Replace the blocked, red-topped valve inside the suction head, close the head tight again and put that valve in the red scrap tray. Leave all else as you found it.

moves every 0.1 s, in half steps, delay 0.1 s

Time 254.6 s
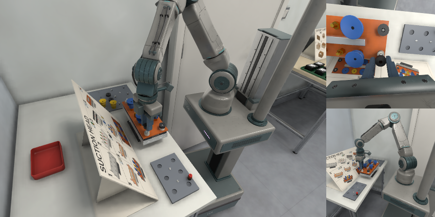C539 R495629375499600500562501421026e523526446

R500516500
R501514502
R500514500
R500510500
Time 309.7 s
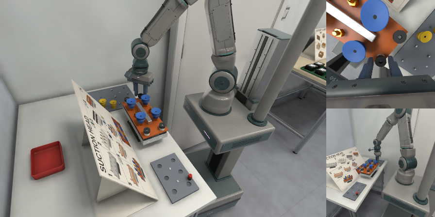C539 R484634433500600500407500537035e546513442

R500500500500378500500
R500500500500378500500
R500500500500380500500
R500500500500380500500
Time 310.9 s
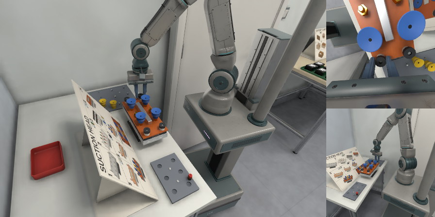C539 R484634432500600501401500484026e545514444

R501500502500622500500
R501500502500622500500
R501500502500622500500e501498490
R501500502500620500500
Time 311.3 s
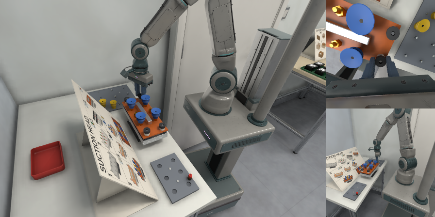C539 R484634432500600500425500566026e546513440

R501500502500620500500
R501500502500622500500
R501500502500622500500
R501500502500622500500
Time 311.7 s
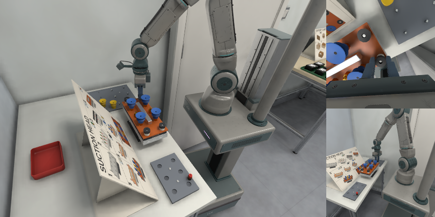C539 R484634432500600500504500600026e546513437

R501500502500622500500
R501500502500620500500
R501500502500620500500
R501500502500622500500
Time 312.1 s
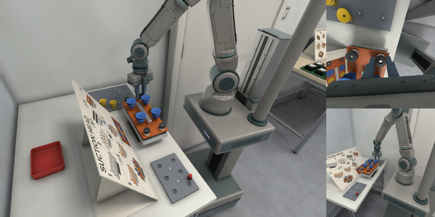C539 R484634432499600500579501561026e546513433

R501500502500622500500
R501500502500622500500
R501500502500622500500
R500500500500620500500e498500492
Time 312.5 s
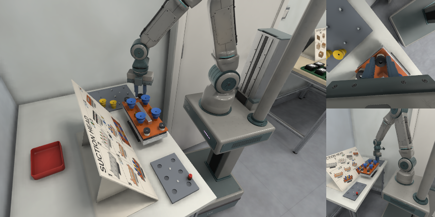C539 R484634432499600500597501476026e546513430

R500500500500612500500
R500500500500572500500
R500500500500528500500
hold
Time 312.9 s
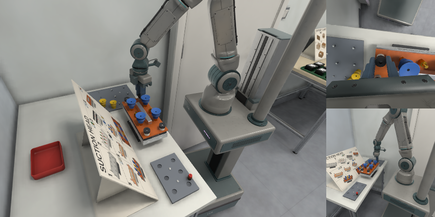C539 R484634432499600500563501423026e546513428

hold
R500500500500450500510
R500500500500402500500
R500500500500380500500
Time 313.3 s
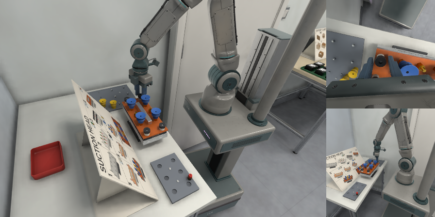C539 R484634432499600500579501439036e546513429

R500500500500378500500
R500500500500378500500
R500500500500378500500
R500500500500380500500
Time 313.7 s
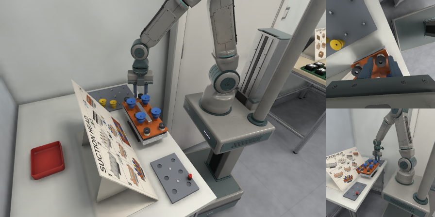C539 R484634432499600500597501522036e546513432

R500500500502380499500
R500500500502378499500
R500500500500378500500
R501500502499380498500
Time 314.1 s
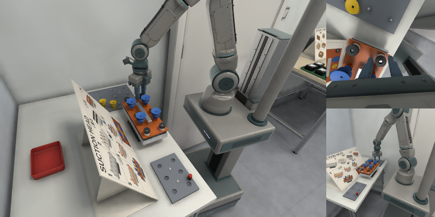C539 R484634432499600501544500590036e546513434

R501500502500380500500
R500500500500378500500
R500498500500378500500
R500500500500378500500
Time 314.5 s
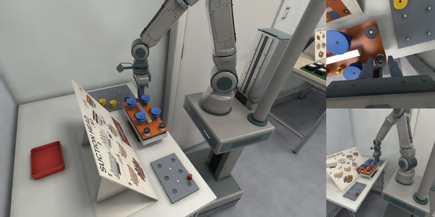C539 R484634432499600500459500591036e546513437

R500500500500378500500
R500500500500380500500e500504523
R500500500500380500500
R500500500500380500500
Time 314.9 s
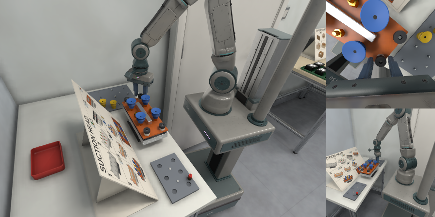C539 R484634432500600500403500526036e546513441

R500500500500378500500
R500500500500378500500
R500500500500378500500
R500500500500380500500
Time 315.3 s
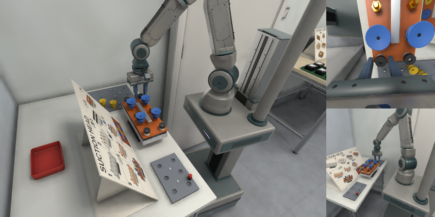C539 R484634433500600501419500442036e545514446

R500500500500396500464
R500500500500478500500
R500500500500566500500
R500500500500612500500
